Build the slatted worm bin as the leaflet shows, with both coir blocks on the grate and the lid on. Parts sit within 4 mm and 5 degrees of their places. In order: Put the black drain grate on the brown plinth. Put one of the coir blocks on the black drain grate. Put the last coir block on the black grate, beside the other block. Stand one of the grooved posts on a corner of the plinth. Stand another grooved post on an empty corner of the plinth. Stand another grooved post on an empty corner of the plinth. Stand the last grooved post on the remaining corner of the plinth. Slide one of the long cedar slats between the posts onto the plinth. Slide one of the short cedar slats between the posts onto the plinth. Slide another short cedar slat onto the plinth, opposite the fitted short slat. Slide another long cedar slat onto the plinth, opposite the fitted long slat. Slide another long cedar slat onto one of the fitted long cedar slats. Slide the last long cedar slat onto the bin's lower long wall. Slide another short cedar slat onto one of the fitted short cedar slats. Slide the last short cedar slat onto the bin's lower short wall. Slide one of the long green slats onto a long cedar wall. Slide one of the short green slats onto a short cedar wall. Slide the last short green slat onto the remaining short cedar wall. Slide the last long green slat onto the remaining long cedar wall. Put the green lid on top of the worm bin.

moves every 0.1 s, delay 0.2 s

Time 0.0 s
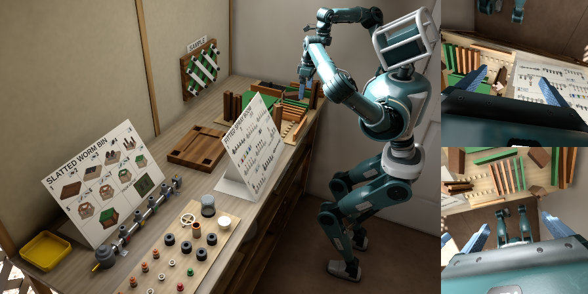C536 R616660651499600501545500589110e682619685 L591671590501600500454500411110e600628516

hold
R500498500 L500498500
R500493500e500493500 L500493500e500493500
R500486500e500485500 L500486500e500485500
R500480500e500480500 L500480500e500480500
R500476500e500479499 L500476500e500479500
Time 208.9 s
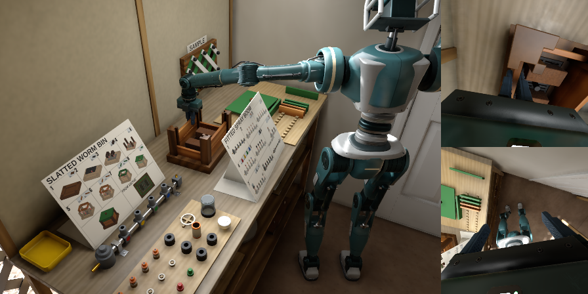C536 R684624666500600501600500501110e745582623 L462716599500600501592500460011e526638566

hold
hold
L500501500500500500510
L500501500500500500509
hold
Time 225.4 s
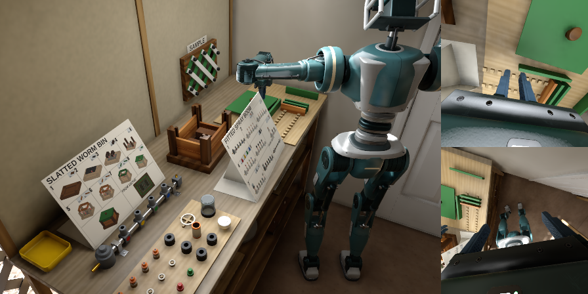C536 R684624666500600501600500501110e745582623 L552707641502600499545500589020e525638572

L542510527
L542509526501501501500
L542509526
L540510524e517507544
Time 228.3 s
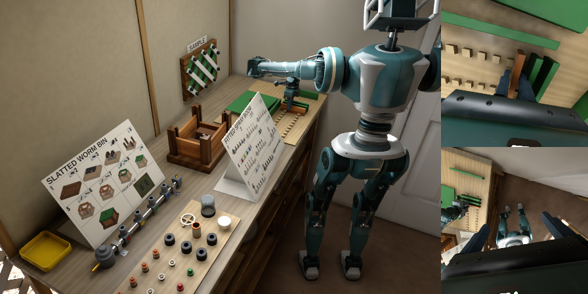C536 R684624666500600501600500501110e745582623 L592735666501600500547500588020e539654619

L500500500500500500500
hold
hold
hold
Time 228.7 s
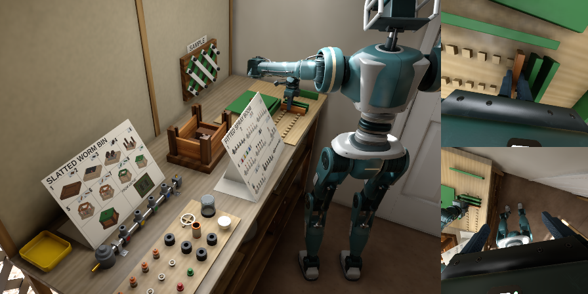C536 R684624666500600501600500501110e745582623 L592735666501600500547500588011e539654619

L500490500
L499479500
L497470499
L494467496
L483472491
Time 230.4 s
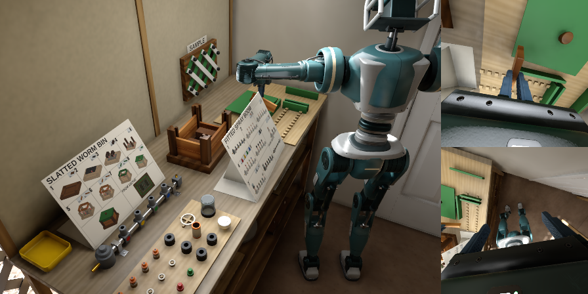C536 R684624666500600501600500501110e745582623 L547704641501600500545499589011e525637570

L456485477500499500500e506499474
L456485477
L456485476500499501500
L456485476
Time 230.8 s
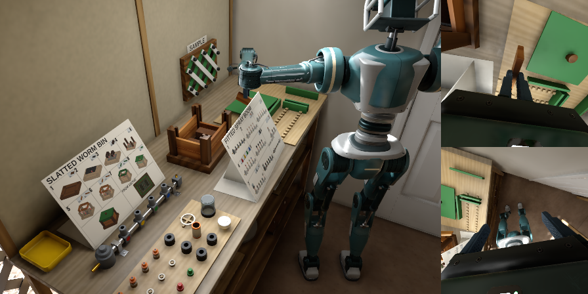C536 R684624666500600501600500501110e745582623 L527697631501600500544499590011e528637556

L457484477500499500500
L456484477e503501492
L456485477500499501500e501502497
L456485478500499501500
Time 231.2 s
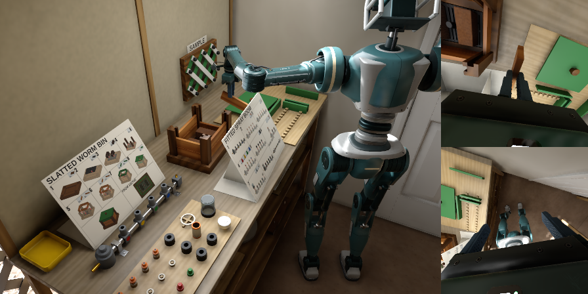C536 R684624666500600501600500501110e745582623 L508691620501600501543499590011e531635548

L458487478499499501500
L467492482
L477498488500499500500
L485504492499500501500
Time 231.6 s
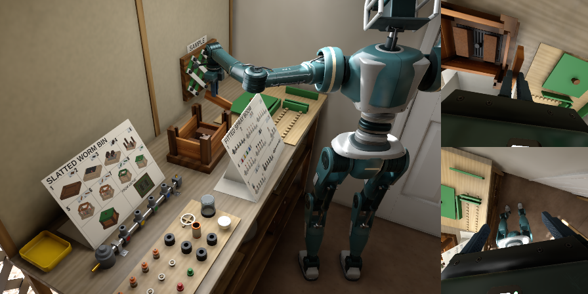C536 R684624666500600501600500501110e745582623 L489684610501600501542499591011e531635548

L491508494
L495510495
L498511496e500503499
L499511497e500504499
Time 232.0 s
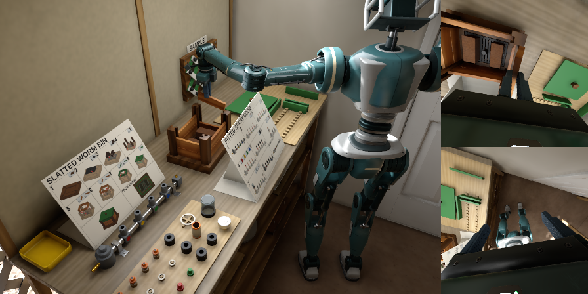C536 R684624666500600501600500501110e745582623 L483685608502600502540497592012e530635549

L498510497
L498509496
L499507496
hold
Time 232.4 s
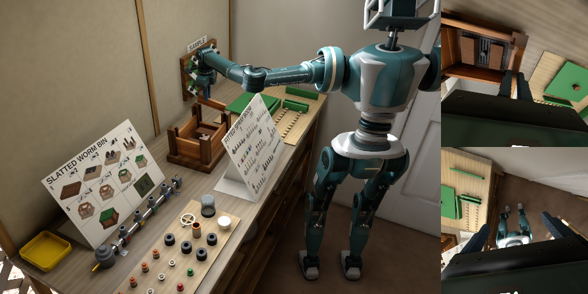C536 R684624666500600501600500501110e745582623 L482688608502600503540497592012e530636549

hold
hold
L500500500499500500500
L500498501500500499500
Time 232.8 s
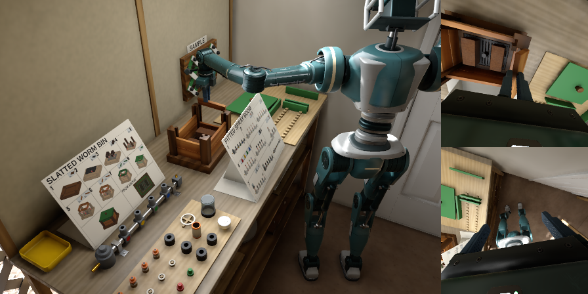C536 R684624666500600501600500501110e745582623 L482689607501600502540498592011e530636549

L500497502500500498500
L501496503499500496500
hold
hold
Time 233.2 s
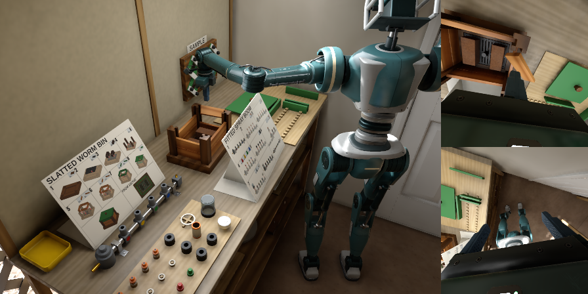C536 R684624666500600501600500501110e745582623 L482688607503600502540497592000e530636550

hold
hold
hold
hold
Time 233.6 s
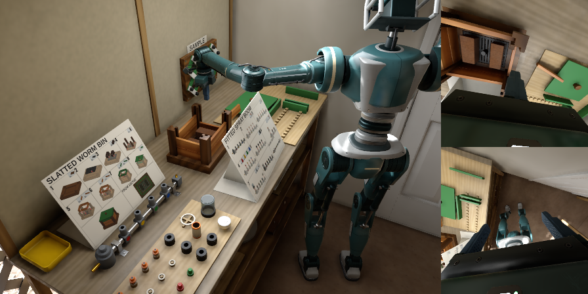C536 R684624666500600501600500501110e745582623 L482688607505600501540497592000e529636551

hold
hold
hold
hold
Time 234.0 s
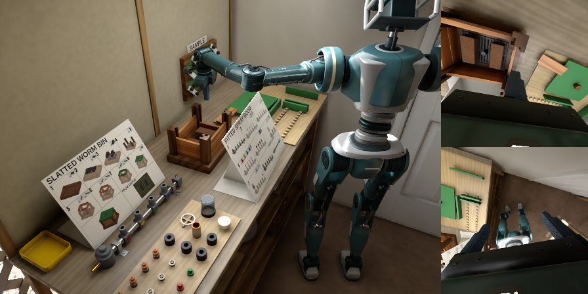C536 R684624666500600501600500501110e745582623 L482688607505600501540497592000e529636551

L500499500500500500540
L500494500500500500540
L500489500500500500540
L501489501500498500540
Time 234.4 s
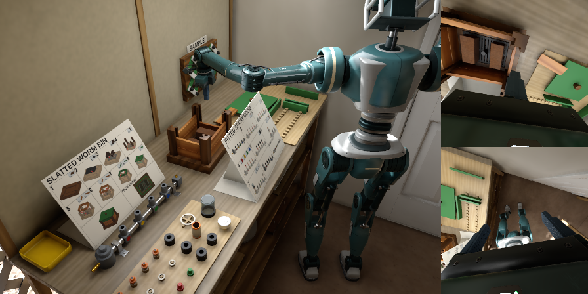C536 R684624666500600501600500501110e745582623 L482688607505600501540497592002e529636551

L502492503500497500540
L504500508500493500532
L506507513500488500500
L508513516500485501500
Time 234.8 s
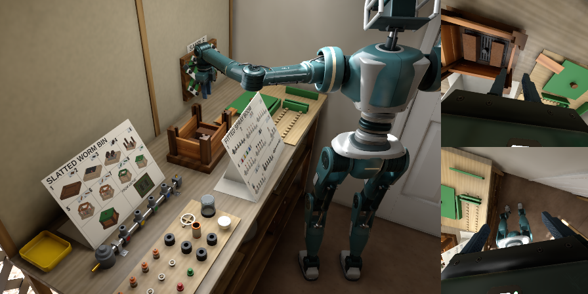C536 R684624666500600501600500501110e745582623 L482683608505600501538497593038e529635552

L510516517500484501500
L511518518500483500500
L510518518500483500500
L510518518500482501500
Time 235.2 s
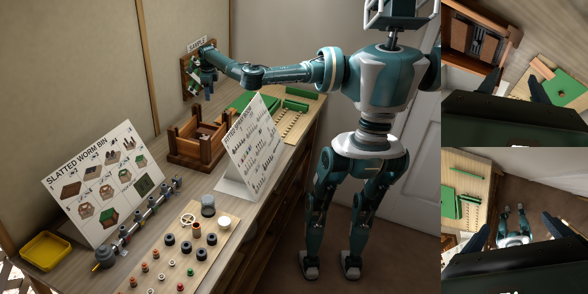C536 R684624666500600501600500501110e745582623 L486688614504600502517498598061e529636554

L510518518500482501500
L510517518500483501500e497506509
L510517518500483501500e497505511
L510518518500483500500
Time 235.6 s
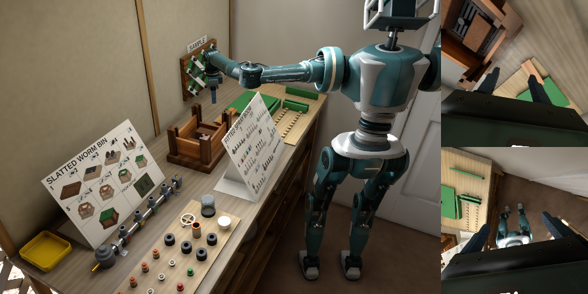C536 R684624666500600501600500501110e745582623 L490696622503600502490498600061e528636557

L510518518499483500500
L510518518499482501500
L510517518500482501500
L510518517500483500500
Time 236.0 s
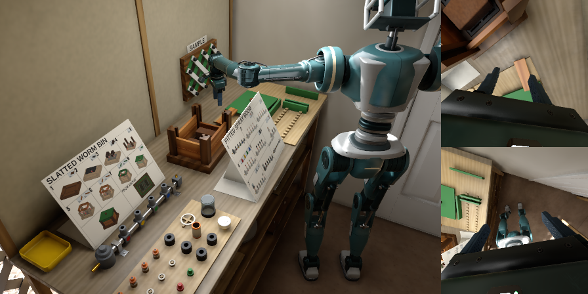C536 R684624666500600501600500501110e745582623 L495704630502600502465499594061e526637563

L510518517500483500500
L510518518500482500500
L510517518499483500500
L509518517499484501500
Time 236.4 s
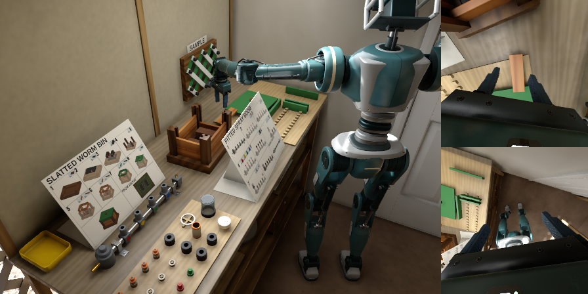C536 R684624666500600501600500501110e745582623 L499712638501600501441500581061e525638570

L508519514500486501500
L506518509500491500500
L503514504500495500500
L501512502
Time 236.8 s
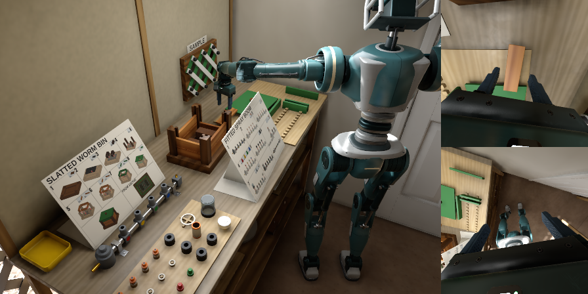C536 R684624666500600501600500501110e745582623 L503720645500600500423500564061e525640578

L500511501
L500509500
L500508500
L500505500
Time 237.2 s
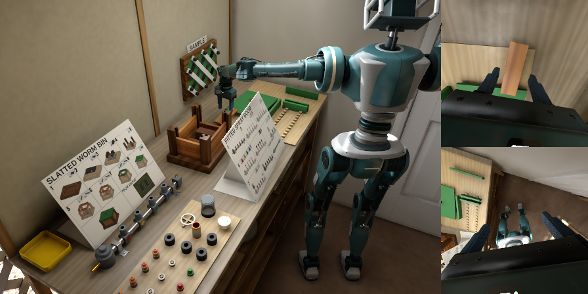C536 R684624666500600501600500501110e745582623 L504726647500600500420500561061e525641581

L500503500
hold
hold
hold
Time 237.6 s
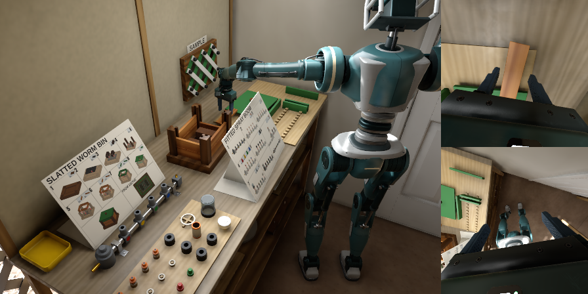C536 R684624666500600501600500501110e745582623 L504729647500600500421500561061e525641582

L500504500
L500508500
L500514500
L500517500
L500517499
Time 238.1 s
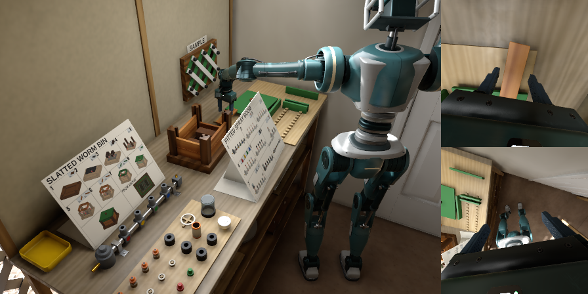C536 R684624666500600501600500501110e745582623 L504730647500600500421500561061e525642583

L500515500
L500511500
L500506500
hold
